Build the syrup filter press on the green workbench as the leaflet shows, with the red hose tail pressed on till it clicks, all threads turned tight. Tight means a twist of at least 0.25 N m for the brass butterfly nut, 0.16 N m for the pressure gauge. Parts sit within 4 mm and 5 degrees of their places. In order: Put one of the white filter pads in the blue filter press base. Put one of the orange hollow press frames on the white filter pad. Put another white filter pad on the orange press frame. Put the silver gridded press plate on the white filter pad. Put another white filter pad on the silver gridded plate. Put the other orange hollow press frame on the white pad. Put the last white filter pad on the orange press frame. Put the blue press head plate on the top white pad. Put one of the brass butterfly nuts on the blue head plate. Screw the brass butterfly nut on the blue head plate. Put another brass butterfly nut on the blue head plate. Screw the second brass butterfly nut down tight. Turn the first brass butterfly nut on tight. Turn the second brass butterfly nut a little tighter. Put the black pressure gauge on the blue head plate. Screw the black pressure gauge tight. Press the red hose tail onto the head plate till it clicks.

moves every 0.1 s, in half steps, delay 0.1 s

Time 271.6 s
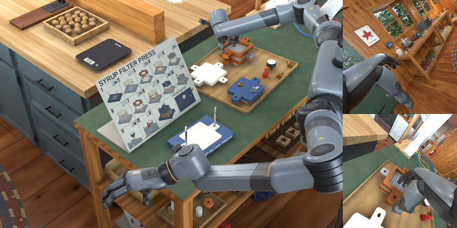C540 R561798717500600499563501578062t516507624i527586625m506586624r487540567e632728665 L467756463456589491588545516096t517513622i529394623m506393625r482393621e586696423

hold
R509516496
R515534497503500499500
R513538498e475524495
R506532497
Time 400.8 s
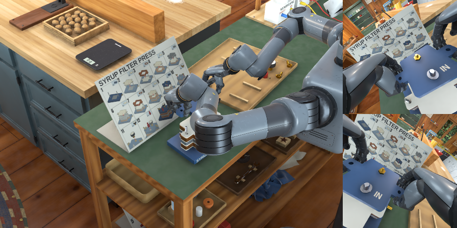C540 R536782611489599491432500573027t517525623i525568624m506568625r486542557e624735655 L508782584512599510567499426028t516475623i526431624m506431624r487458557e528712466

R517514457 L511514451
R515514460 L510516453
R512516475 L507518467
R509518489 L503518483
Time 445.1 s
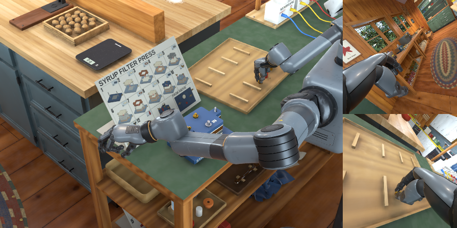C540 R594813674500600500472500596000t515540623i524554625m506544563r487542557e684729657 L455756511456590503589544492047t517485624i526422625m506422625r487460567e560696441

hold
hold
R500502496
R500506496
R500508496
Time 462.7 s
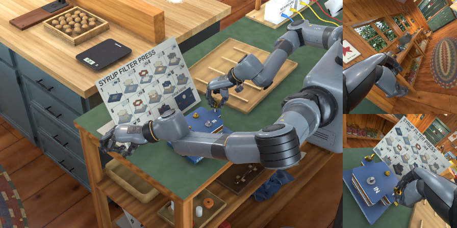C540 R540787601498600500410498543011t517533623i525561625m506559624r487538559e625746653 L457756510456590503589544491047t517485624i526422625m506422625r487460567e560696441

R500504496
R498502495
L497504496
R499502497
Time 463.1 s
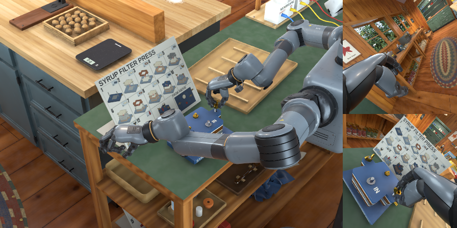C540 R540787601498600500410498543011t517533623i525561625m506559624r487538559e625746653 L456756510456590503589544491047t517485624i526422625m506422625r487460567e560697441

R503500499
R502500497
R501498494
R499498493
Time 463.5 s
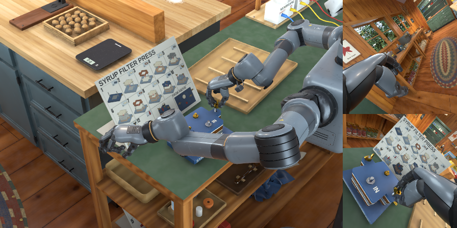C540 R540786601498600500410498543011t517533623i525561625m506559624r487538559e625746653 L456756511456590503589544491047t517485624i526422625m506422625r487460567e560697441

hold
R498504495
R500506496
R500506496
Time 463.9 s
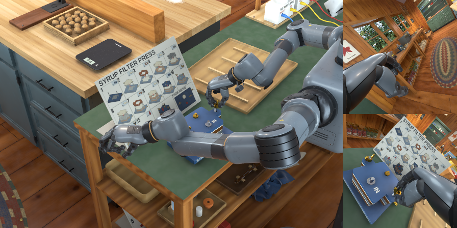C540 R540787601498600500410498543011t517533623i525561625m506559624r487538559e625746653 L456756510456590503589544491047t517485624i526422625m506422625r487460567e560697441

R500506496
R500506496
R500508496
R499506497
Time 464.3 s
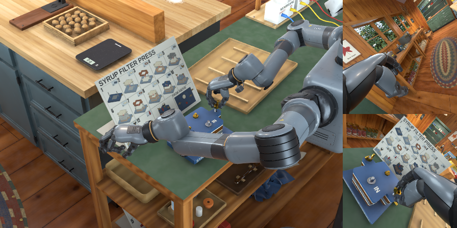C540 R540787601498600500410498543011t517533623i525561625m506559624r487538559e625747653 L456756510456590503589544491047t517485624i526422625m506422625r487460567e560696441

R497504496
R498502495
hold
R500504496
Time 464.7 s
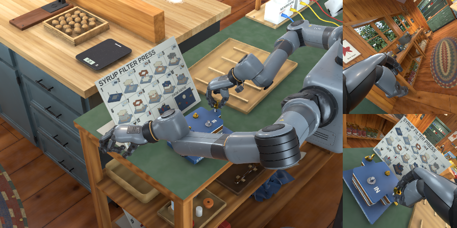C540 R540787601498600500410498543011t517533623i525561625m506559624r487538559e625747653 L456756510456590503589544491047t517485624i526422625m506422625r487460567e560697441

R500506496
hold
R498506495
R496504495
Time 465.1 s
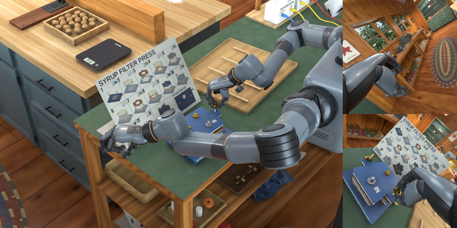C540 R540787601498600500410498543011t517533623i525561625m506559624r487538559e625747653 L456756510456590503589544491047t517485624i526422625m506422625r487460567e560697441

hold
R495502497
R495500497
R498500499
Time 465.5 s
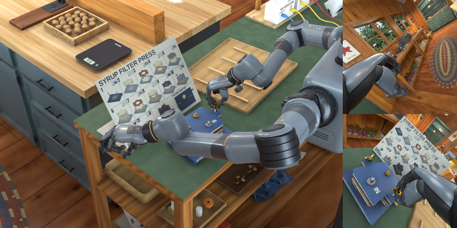C540 R539787601498600500410499543011t517533623i525561625m506559624r487538559e625747652 L456756510456590503589544491047t517485624i526422625m506422625r487460567e560697441

hold
R501498498
R501500498
hold
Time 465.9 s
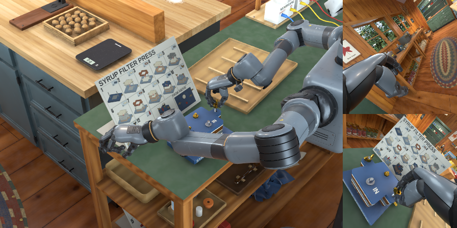C540 R540786601498600500410498543011t517533623i525561625m506559624r487538559e625746653 L456756510456590503589544491047t517485624i526422625m506422625r487460567e560697441

R499506497
hold
R500506496
R500506496
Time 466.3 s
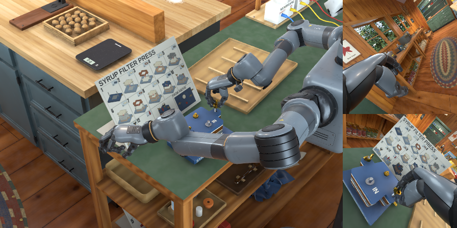C540 R540787602498600500410498543011t517533623i525561625m506559624r487538559e625747653 L456756510456590503589544491047t517485624i526422625m506422625r487460567e560697441

R500506496
R501506494
R501504494
R503502495
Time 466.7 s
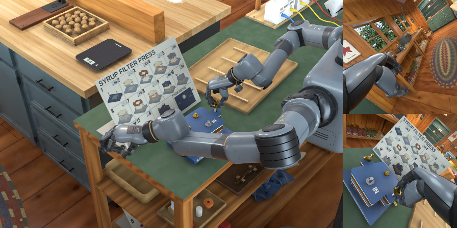C540 R540787602498600500410498543011t517533623i525561625m506559624r487538559e625747653 L456756510456590503589544491047t517485624i526422625m506422625r487460567e560697441

hold
R506502494
R504500493
R500502496
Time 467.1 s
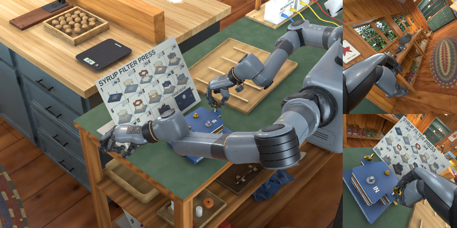C540 R541787601498600500410498543011t517533623i525561625m506559624r487538559e626747653 L456756510456590503589544491047t517485624i526422625m506422625r487460567e560697441

R497504496
hold
R499506497
hold
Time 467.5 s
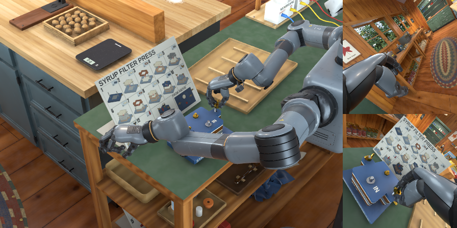C540 R540787601498600500410498543011t517533623i525561625m506559624r487538559e626747653 L456756510456590503589544491047t517485624i526422625m506422625r487460567e560697441

R497506496
R498504495
R500502496
R501502494
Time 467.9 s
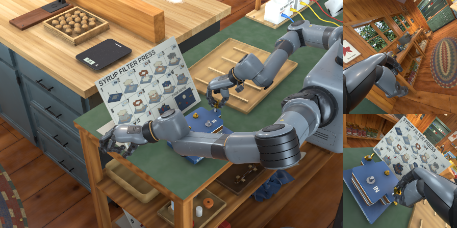C540 R540787601498600500410498543011t517533623i525561625m506559624r487538559e626747653 L456756510456590503589544491047t517485624i526422625m506422625r487460567e560697441

R499502493
R499500490
hold
R500502496
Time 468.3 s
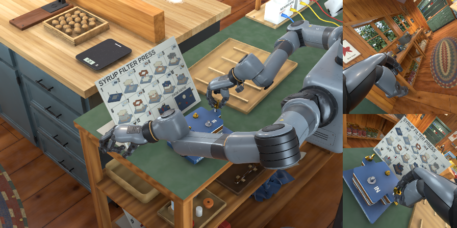C540 R540787601498600500410498543011t517533623i525561625m506559624r487538559e625747653 L456756510456590503589544491047t517485624i526422625m506422625r487460567e560697441

R501504498
R502506497
R500506496
hold
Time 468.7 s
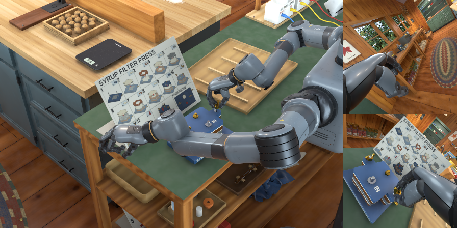C540 R541787601498600500410498543011t517533623i525561625m506559624r487538559e625747653 L456756510456590503589544491047t517485624i526422625m506422625r487460567e560696441

R499506497
R497504496
R497502494
hold
R496500495
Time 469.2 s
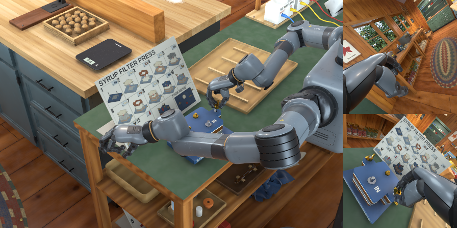C540 R540787600498600500410498543011t517533623i525561625m506559624r487538559e625747652 L456756510456590503589544491047t517485624i526422625m506422625r487460567e560697441

R494500494
R496502495
R500504496
hold
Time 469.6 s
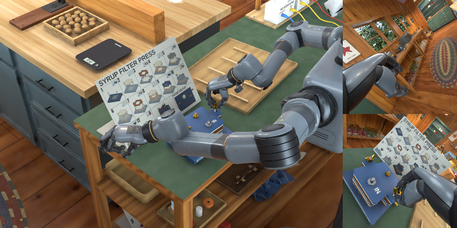C540 R540787600498600500410498543011t517533623i525561625m506559624r487538559e625747652 L456756510456590503589544491047t517485624i526422625m506422625r487460567e560697441

R500506496
R500506496
R502506497
R500506496
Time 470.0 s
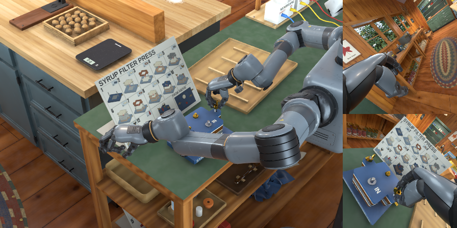C540 R540787600498600500410498543010t517533623i525561625m506559624r487538559e625747652 L456756510456590503589544491047t517485624i526422625m506422625r487460567e560696441

hold
hold
hold
hold
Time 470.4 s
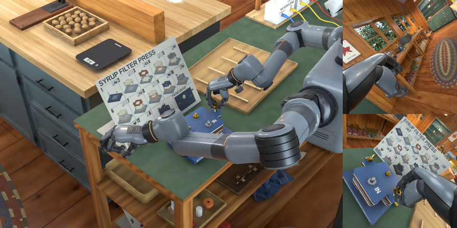C540 R540787600498600500410498543010t517533623i525561625m506559624r487538559e625747652 L456756510456590503589544491047t517485624i526422625m506422625r487460567e560697441

hold
R499502497
hold
R497504496
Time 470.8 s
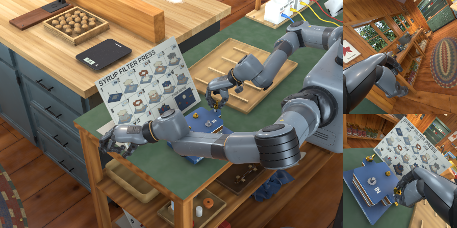C540 R540787600498600500410498543010t517533623i525561625m506559624r487538559e625747652 L456756510456590503589544491047t517485624i526422625m506422625r487460567e560697441

R498506495
R500506496
hold
R497506496
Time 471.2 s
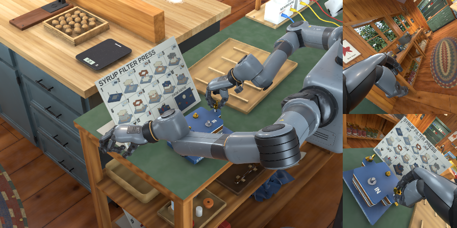C540 R540787600498600500410498543010t517533623i525561625m506559624r487538559e625747652 L456756510456590503589544491047t517485624i526422625m506422625r487460567e560697441

R496504500
R499502497
R501504494
R502504492
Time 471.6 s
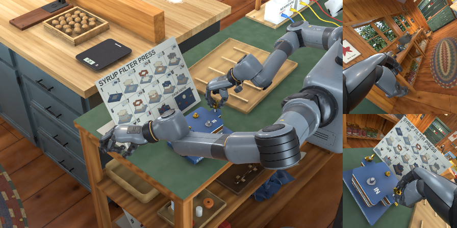C540 R539787601498600500410498543011t517533623i525561625m506559624r487538559e625747652 L456756511456590503589544491047t517485624i526422625m506422625r487460567e560697441

R501504494
R501504494
R501506494
hold
